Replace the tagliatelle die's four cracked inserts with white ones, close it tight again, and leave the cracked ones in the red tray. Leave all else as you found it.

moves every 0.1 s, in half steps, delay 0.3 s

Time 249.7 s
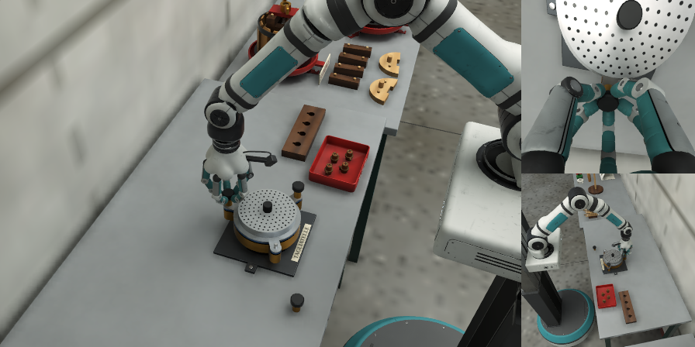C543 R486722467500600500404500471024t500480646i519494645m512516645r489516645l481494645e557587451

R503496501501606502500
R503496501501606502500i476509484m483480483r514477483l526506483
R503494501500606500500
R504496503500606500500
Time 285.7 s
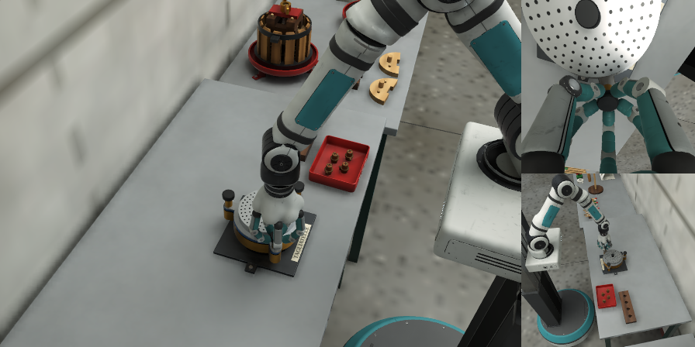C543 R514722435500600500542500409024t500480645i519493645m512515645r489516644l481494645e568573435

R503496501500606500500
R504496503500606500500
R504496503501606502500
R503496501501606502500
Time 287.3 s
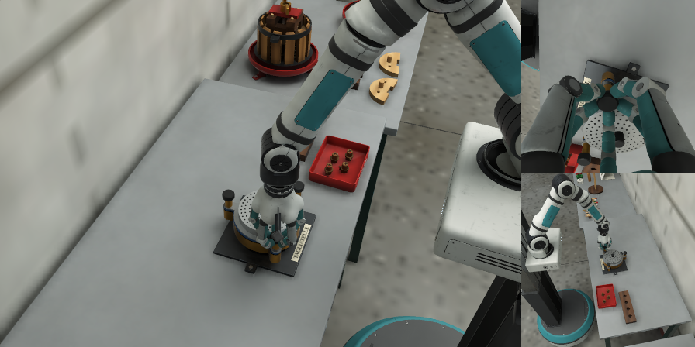C543 R514722435501600500460500592024t500480645i519494645m512516645r489516644l481494645e568573435

R503496501500608500500i477509485r513479485l525507484
R503496501500606500500
R503496501500606500500t500511494i484506491m490487490r509486491l517505490
R503496501500606500500t500503499i496501498m497497498r502497498l504501498
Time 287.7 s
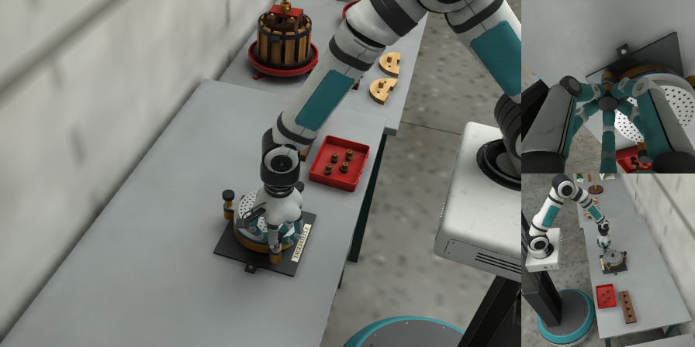C543 R514722435500600500538500593024t500480645i519493645m512516645r489516644l481494645e568573435

R503496501500596500500t500499500i500499500m501500500r500501500l499500500
R503496501500558500500i501500500
R503496501500520500500t500499500m500500499
Ri500500499m500501499r499500499l500499499
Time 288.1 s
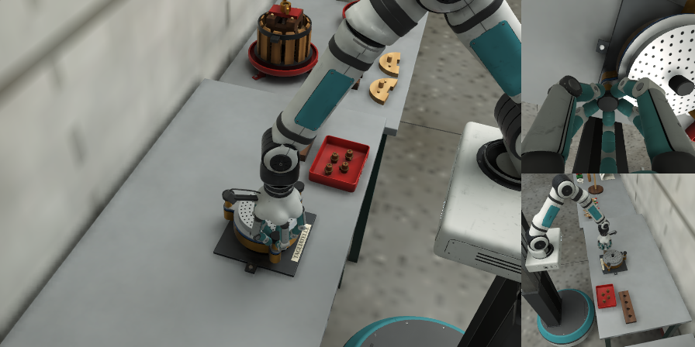C543 R514722435500600500592500539026t500479645i520493645m512517645r489517645l480494645e568573436

Rt500497499i503500499m501503499r498502499l497499499
R503498501t500492500i507498500m504507500r494505500l493497500
R503498501500484500500t500492501i508498501m504507501r494506501l493497501
R503498501500444500500m503505502
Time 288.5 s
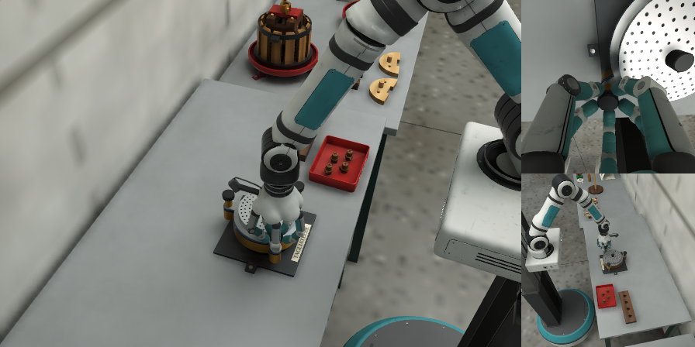C543 R514722435501600500597499523029t500477646i521492645m514518645r488519645l478494645e568573436

R503498501500410500500t500498501r498502501l497499501
R503498501500396500500i501500501m501501501r499501501
R503498501498394501500i501500501
R503498501498392501500
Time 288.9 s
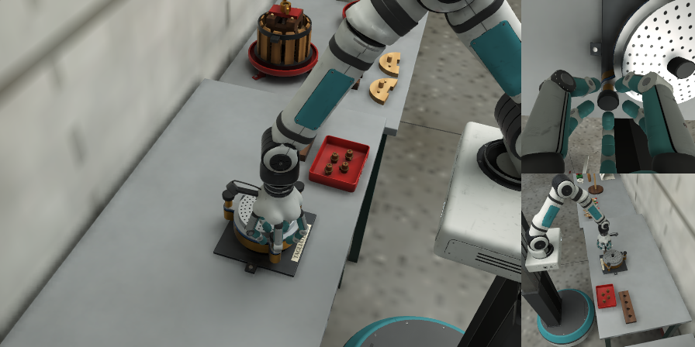C543 R514722435501600500587499549044t500469646i528490646m518524646r482524645l472491646e568573435

R504498503500392500500
R503498501500394500500
R503498501500394500500
R503498501500394500500
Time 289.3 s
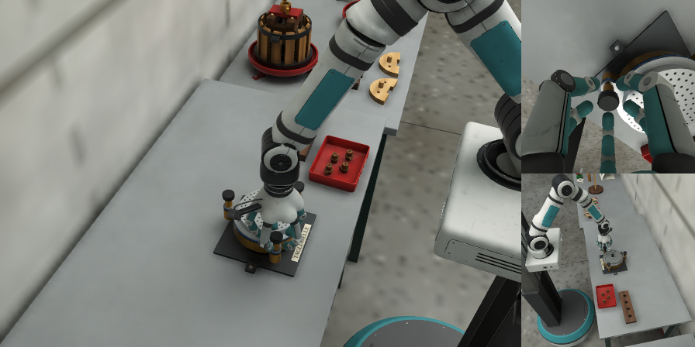C543 R514722435500600500526500596046t500469646i530490647m518525647r482525646l471491646e568573435

R503498501498394501500
R503498501498394501500
R504498503500394500500
R503498501500394500500
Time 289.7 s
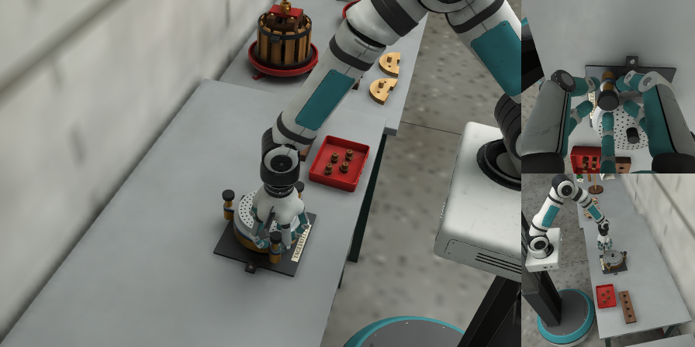C543 R514722435500600500450500587046t500469646i530490647m518525647r482525646l471491646e568573435

R503498501500394500500
R503498501500394500500
R503498501500392500500
R503498501500392500500
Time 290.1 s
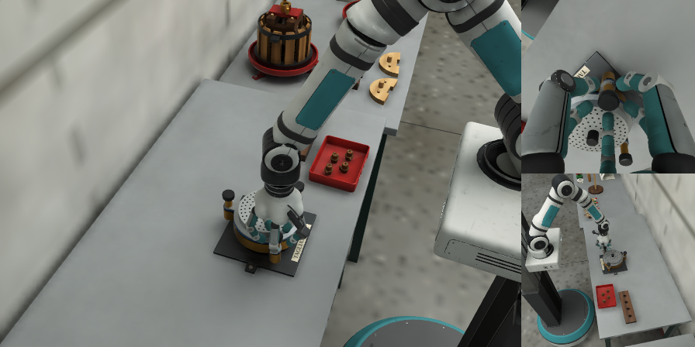C543 R514722435500600500403500526046t500469646i530490647m518525647r482525646l471491646e568573435

R503498501500394500500
R503498501500394500500
R503498501500394500500
R503498501500394500500
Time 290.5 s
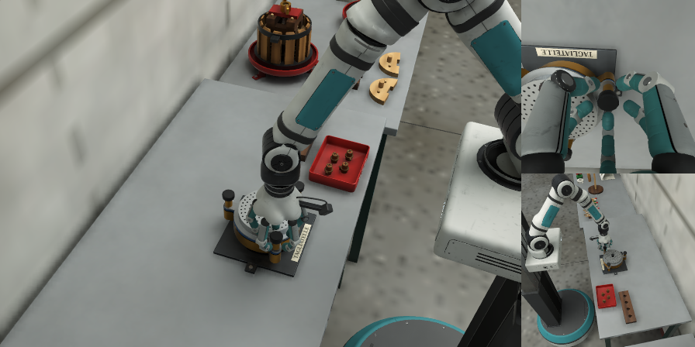C543 R514722435500600500414500449046t500469646i530490647m518525647r482525646l471491646e568573435

R503498501500394500500
R503498501498394501500
R503498501498394501500
R503498501500394500500t500502500i498501500m499499500r501499500l501500500
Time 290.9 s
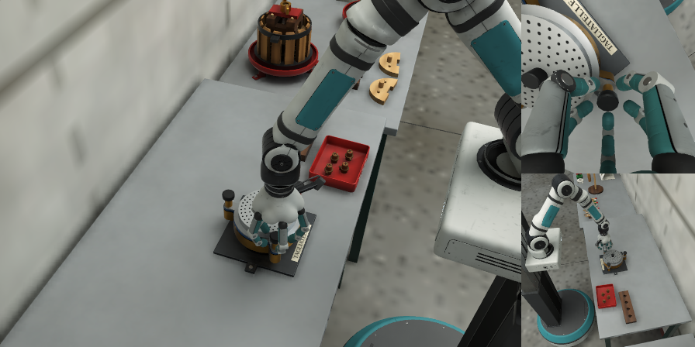C543 R514722435500600500476500403046t500469646i530490647m518525646r482525646l471491646e568573435

R501498502500392500500t500505500i494502500m497496500r503496500l504501500
R503498501500392500500t500508500i491503500m495493500r505493500l508502500
R504498503501394502500t500510500m494492500r506491500l510503500
R503498501501400502500t500505500i494502500m497496500r503496500l504501500
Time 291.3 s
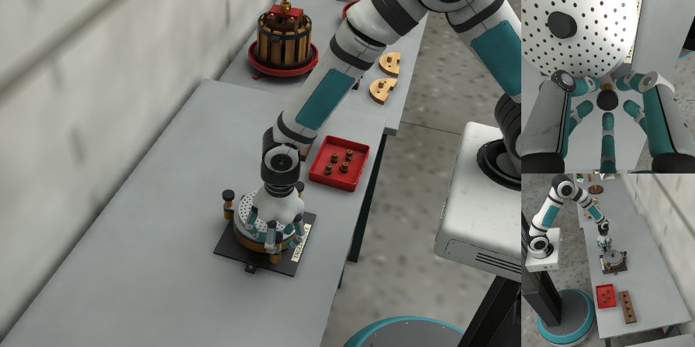C543 R514722435500600500552500415044t500470646i529491647m518524647r482525646l471491646e568573435

R503498501500434500500t500504500i496501500m497496500r503496500l504501500
R503498501500480500500t500504498i494502497m497495497r503496497l504502498
R503498501498536501500t500512494i484505491m491486491r510487492l515505492
R503498501498582501500t500515491i480506487m488483487r512484487l519506488
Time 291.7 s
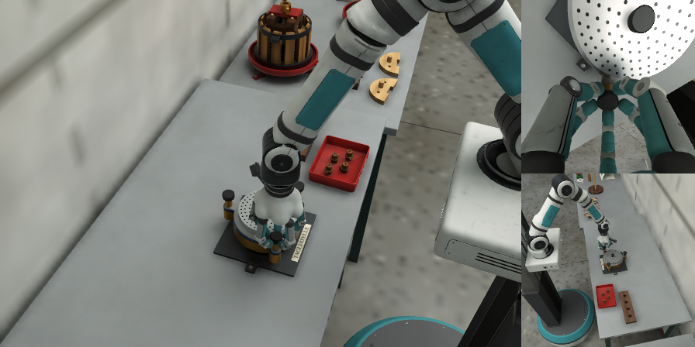C543 R514722435500600500596500472028t500478647i521493647m513518647r487518647l479493646e568573435

R503498501500604500500m488484488r511484489
R503496501500606500500t500516491i478507486m486482487r512482487l521506487
R503496501500606500500t500518489i475508484m485480484r514479485l524507485
R503496501500606500500t500520488i474509482m484478482r515478483l525507483
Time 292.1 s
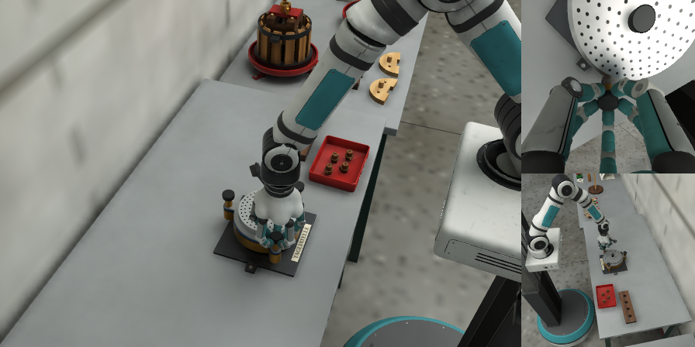C543 R514722435500600500581500441024t500480646i519494646m512516646r488516646l481494645e568573435

R503496501500606500500
R503496501500608500500
R503496501500608500500l525507484
R503496501500606500500
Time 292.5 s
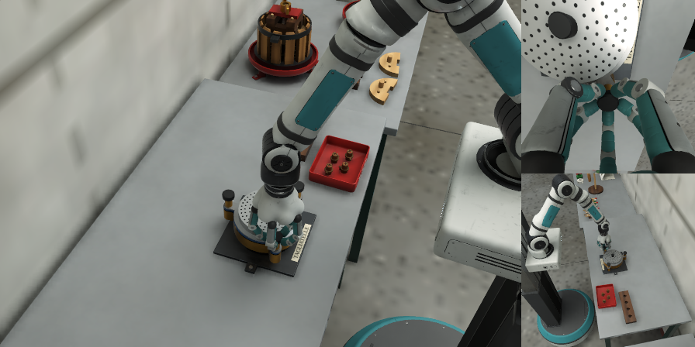C543 R514722435500600500515500401024t500480646i519494646m512516645r488516645l481494645e568573435

R503496501500606500500
R503496501500606500500
R503496501500606500500
R503496501500606500500
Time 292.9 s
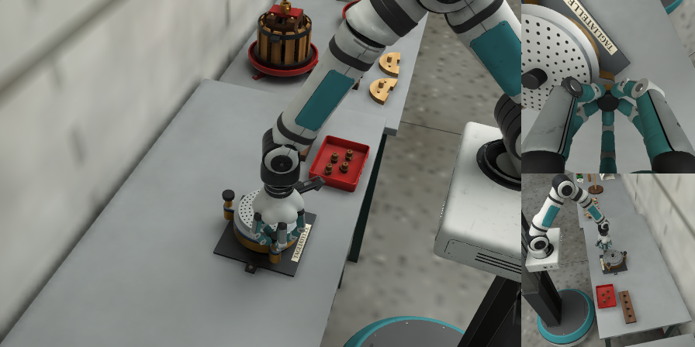C543 R514722435500600500440500420024t500480646i519494646m512516645r488516645l481494645e568573435

R503496501500606500500
R503496501501608502500
R503496501501608502500
R503496501498606501500
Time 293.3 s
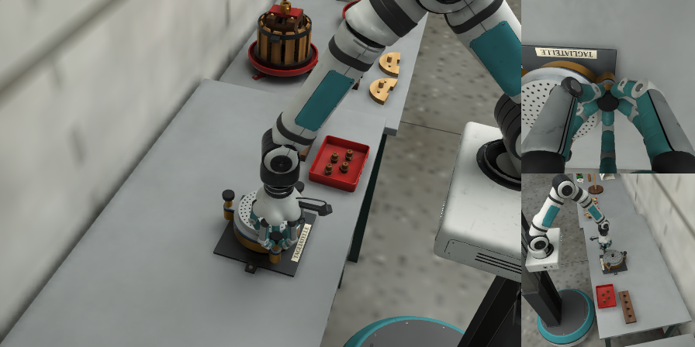C543 R514722435500600500401500486024t500480646i519494646m512516645r488516645l481494645e568573435

R503496501498606501500
R503496501500606500500
R503496501500606500500
R503496501500606500500
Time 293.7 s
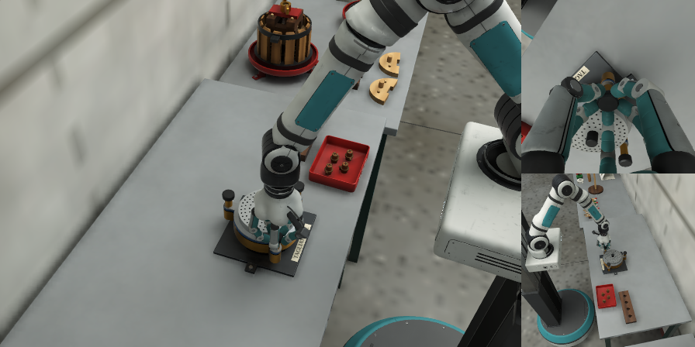C543 R514722435500600500420500561024t500480646i519494646m512516645r488516645l481494645e568573435

R503496501500608500500
R503496501500608500500
R503496501500606500500
R503496501501606502500
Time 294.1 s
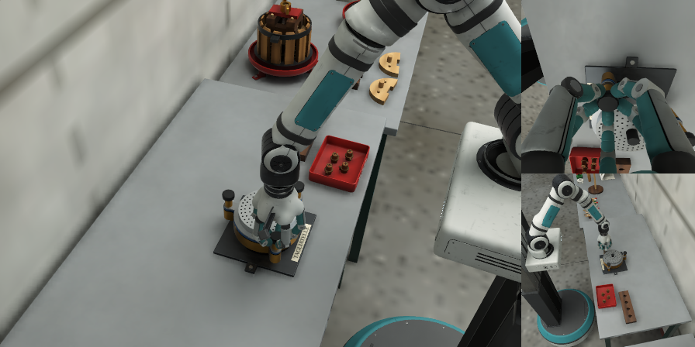C543 R514723435500600500487500599024t500480646i519494646m512516645r488516645l481494645e568573435

R503496501501606502500t500519489i475508484m485479484r514479484l524506485
R503496501500606500500t500509495i487504493m492490493r507489493l512503493
R503496501500606500500t500499500i499500500m500499500r500499500l501500500
R503496501500584500500i501500500m500501500r500501500l499500500
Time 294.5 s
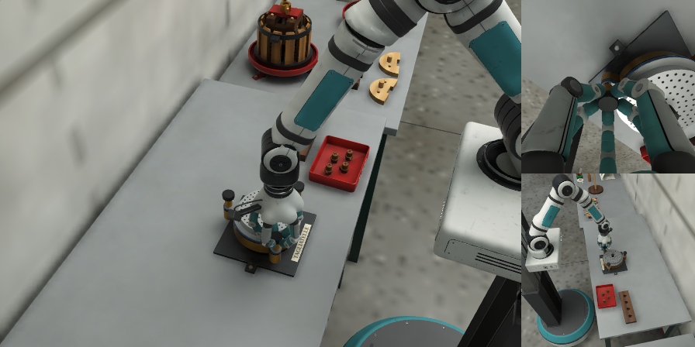C543 R514723435500600500561500579024t500480646i519494646m512516645r488516645l481494645e568573435

R503496501500542500500
Rt500500499i500500499m500500499r500500499l500500499
Rt500499499i501500499m500501499r499500499l499499499
Rt500495500i505499500m503504500r496504500l495498500
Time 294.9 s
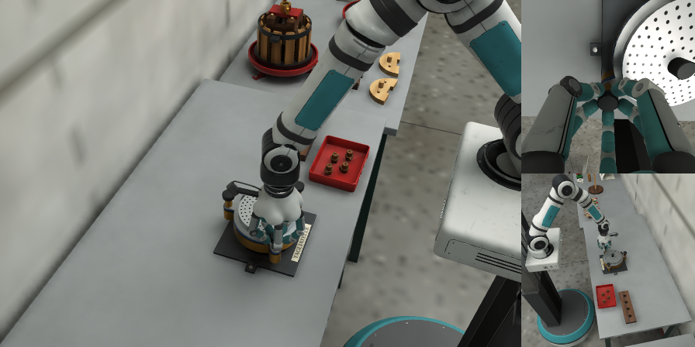C543 R514722435500600500597500524028t500478646i521493647m513517646r488518646l479494646e568573435

R503498501500496500500t500491500i509497500m505508500r494507500l491496500
R503498501500464500500t500493501i507498501m505507501l493497501
R503498501500422500500m503504501r497504501
R503498501500400500500
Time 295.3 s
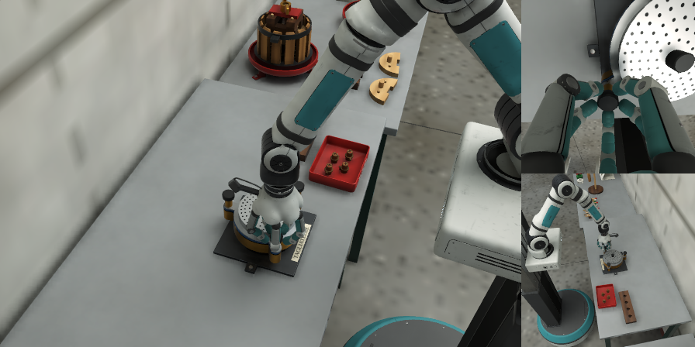C543 R514722435501600500597499524036t500473646i525492646m515521646r485521646l475492645e568573435

R503498501498394501500
R503498501498394501500
R503498501500394500500
R503498501500394500500
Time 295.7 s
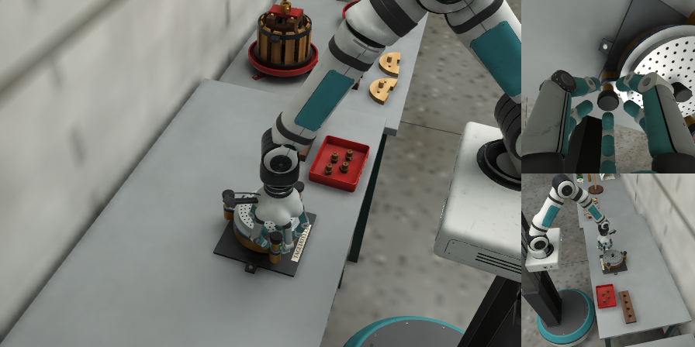C543 R514722435500600500562500579046t500469646i529491647m518525647r481525647l471490646e568573435

R503498501500394500500
R504498503500394500500
R503498501500392500500
R503498501500392500500
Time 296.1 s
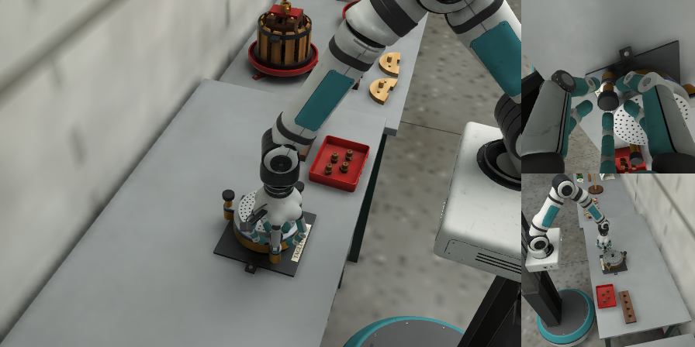C543 R514722435500600500488500599046t500469647i529491647m518525647r481525647l471490646e568573435

R503498501500394500500
R503498501500394500500
R503498501500394500500
R503498501500394500500
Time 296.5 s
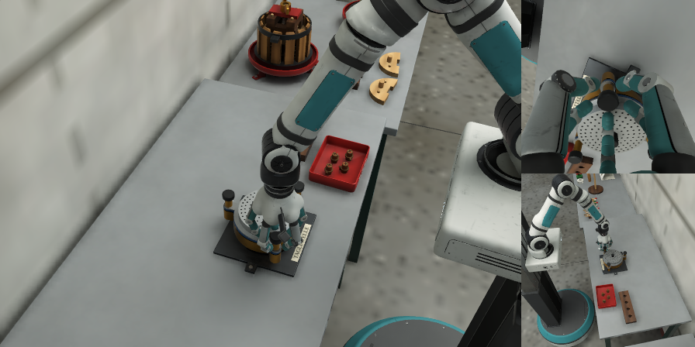C543 R514722435500600501420500561046t500469647i529491647m518525647r481525647l471490646e568573435

R503498501500394500500
R503498501500394500500
R503498501500394500500
R503498501500394500500
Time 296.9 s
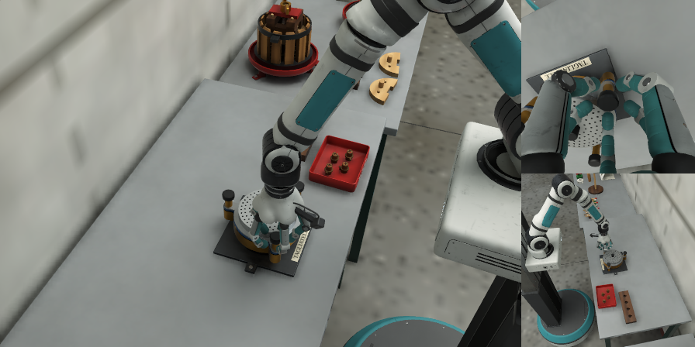C543 R514722435500600501401500486046t500469647i529491647m518525647r481525647l471490646e568573435

R503498501500394500500
R501498502500394500500
R501498502500392500500
R504498503500392500500
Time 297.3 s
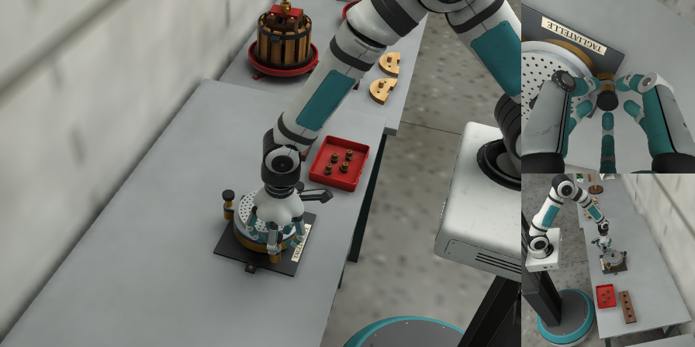C543 R514722435500600500440500420046t500469647i529491647m518525647r481525647l471490646e568573435

R505498502500394500500
R503496501500394500500i499500500l499500501
R503498501500394500500t500504500i496501500m497497500r503497500l502501501
R503498501500394500500t500507500i493502500m495494500r505494500l506502500
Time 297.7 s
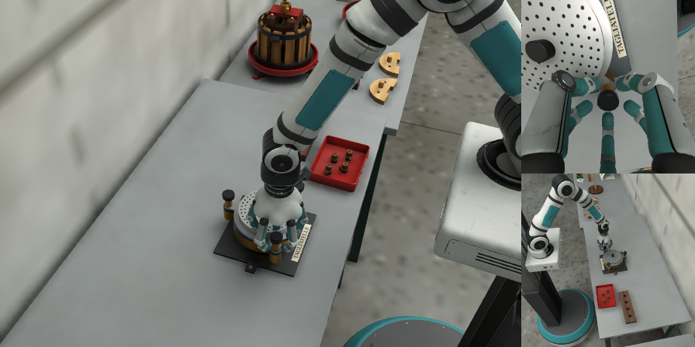C543 R514722435500600500515500401046t500469647i529491647m518525647r481525647l471490646e568573435

R503498501500394500500t500510500i493502500m494491500r506492500l509503500
R503498501500394500500t500505500m497495500r503495500l505502500
R503498501500414500500t500505500i495502500m497495500r503495500l505502500
R503498501500456500500t500503499i496501498m497496498r502497498l504501498
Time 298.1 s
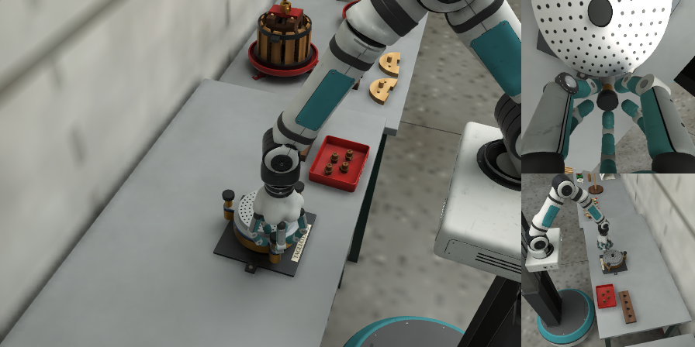C543 R514722435500600500581500441034t500476647i523492647m515520647r485521647l475492647e568573435

R503498501500508500500t500511494i486505492m491487491r509488492l514505492
R503498501498562501500t500518489i476507484m485479483r515480484l523508485
R503498501498594501500t500517491i479507487m486481486r513482487l521506488
R503496501500606500500t500515492i481507489m487483488r512483489l519505490
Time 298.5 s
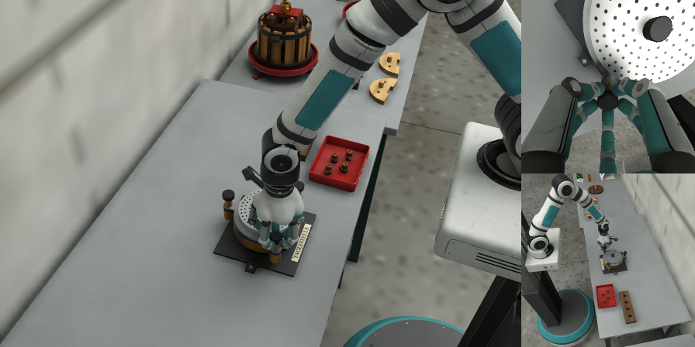C543 R514722435500600500596500472026t500479647i520494646m512516646r488517646l480494646e568573435

R503496501500606500500t500517490i478508486m485481485r514480486l522506487
R503496501500606500500t500519488i475509483m483478482r515478483l525507484
R503496501500606500500t500520488
R503496501500606500500
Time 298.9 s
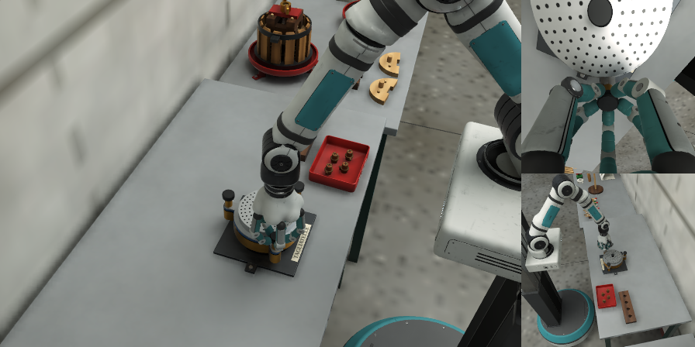C543 R514723435500600500552500415024t500480646i519494645m512515646r489516646l481494645e568573436

R503496501500606500500
R503496501500608500500
R503496501500608500500
R503496501500606500500
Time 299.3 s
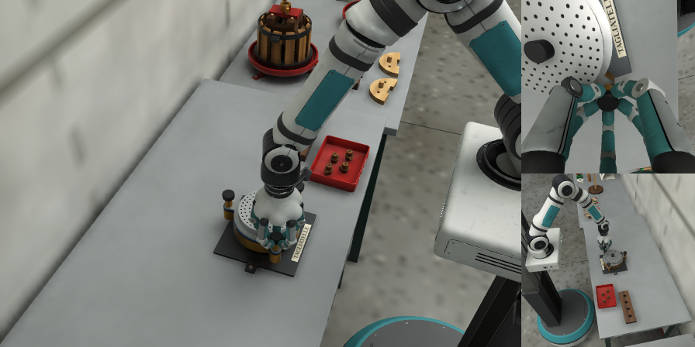C543 R514723435500600500476500403023t500480646i519494645m512516646r489516645l481494645e568573435

R503496501500606500500
R503496501500606500500
R503496501500606500500
R503496501500606500500
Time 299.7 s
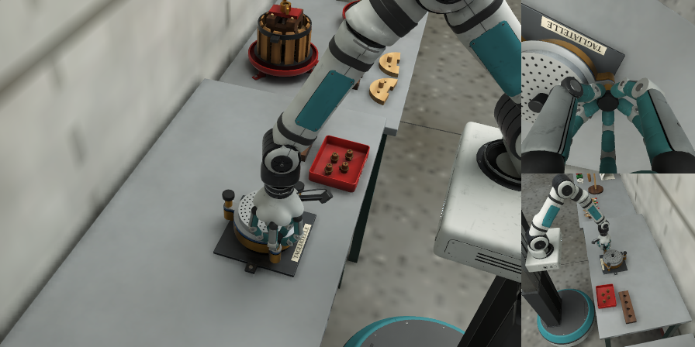C543 R514723435500600500414500449023t500480646i519494645m512516646r489516645l481494645e568573435

R503496501500608500500
R503496501500608500500l525506484
R503496501500606500500
R503496501500606500500
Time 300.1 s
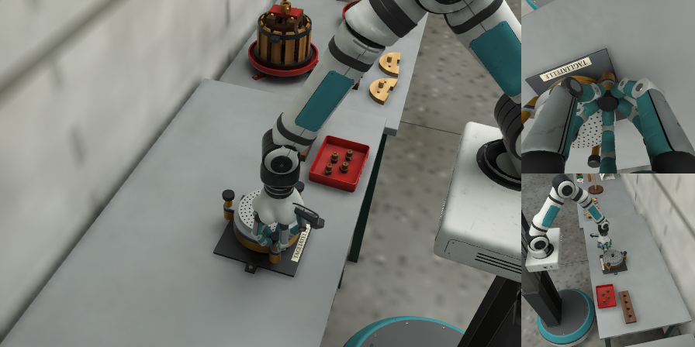C543 R514723435500600500403500525023t500480646i519494645m512516646r489516645l481494645e568573435

R504496500500606500500
R504496500501606502500
R503496501501606502500
R503496501498606501500
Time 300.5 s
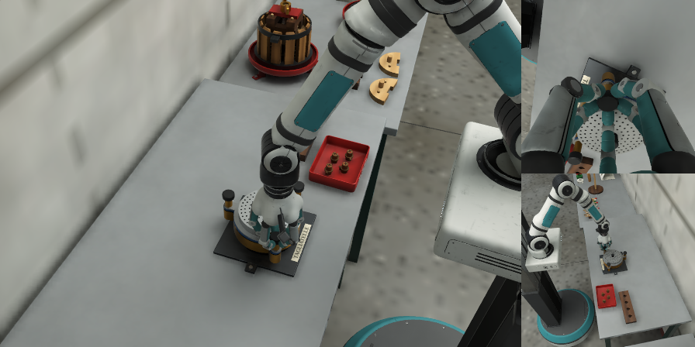C543 R514723435501600500450500586023t500480646i519494645m512516646r488516646l481494645e568573435

R503496501498608501500
R503496501500608500500
R503496501500606500500
R503496501500606500500t500514492i482506489m487484488r511484489l518504490
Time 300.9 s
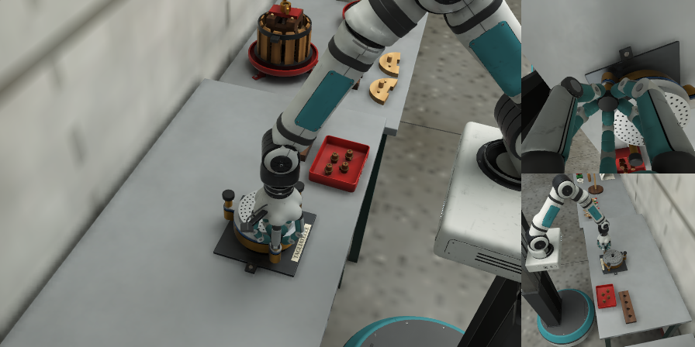C543 R514723435500600500526500596023t500480646i519494645m512516646r488516645l481494645e568573435

R503496501500606500500t500504498i494502497m496495497r503495497l506501497
R503496501500600500500t500499500i501500500m500501500r500501500l499500500
R503496501500564500500
Rt500499500m500500499r500500499
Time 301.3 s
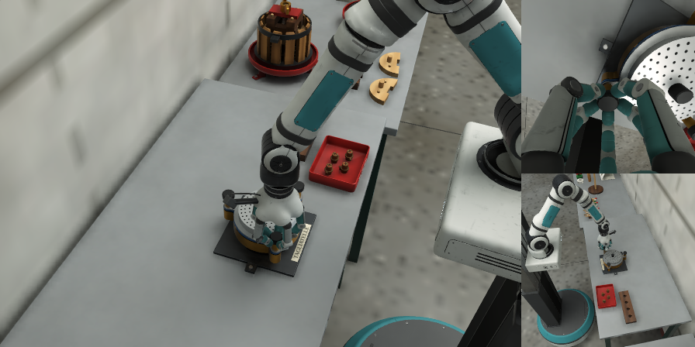C543 R514723435501600500587500549024t500480646i519494646m512516646r488516646l481494645e568573436

Ri500500499m500500499r499500499l500499499
Rt500497499i503499499m501502499r498502499l497499499
Rt500493500i507498500m505507500r495506500l492497500
R503498501501484502500t500492501i509497501m505508501r495507501l492497501
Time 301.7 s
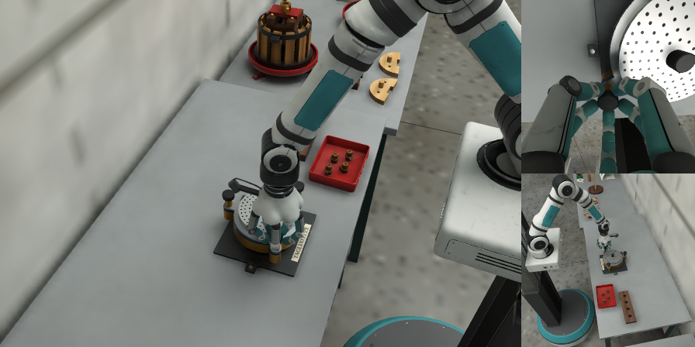C543 R514723435501600500597499523028t500478646i521493646m513518646r487518646l479494646e568573436

R503498501501444502500i506498501m504506501r496505501
R503498501500408500500
R503498501500394500500t500499500
R503498501500394500500
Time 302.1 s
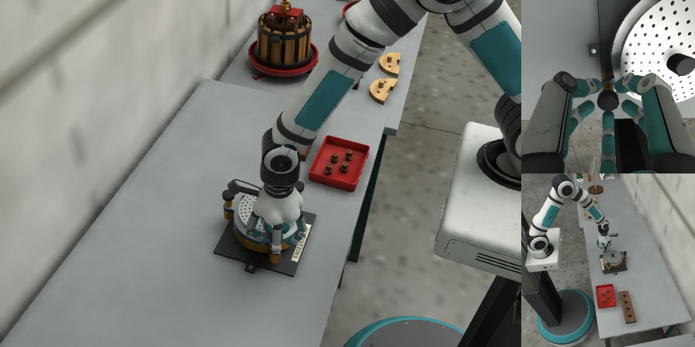C543 R514723435500600500591500540044t500470647i529491646m518524646r483524646l472491646e568573435

R503498501500394500500
R503498501500394500500
R503498501500394500500
R503498501500394500500
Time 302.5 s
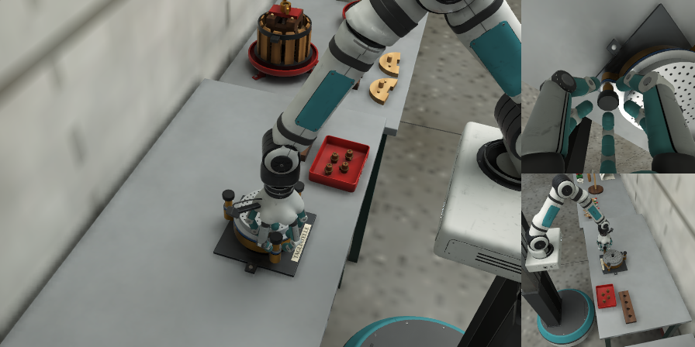C543 R514722435500600500536500593046t500469647i529491646m518525646r482525646l471491646e568573435

R503498501500394500500
R503498501500394500500
R503498501500394500500
R503498501500392500500
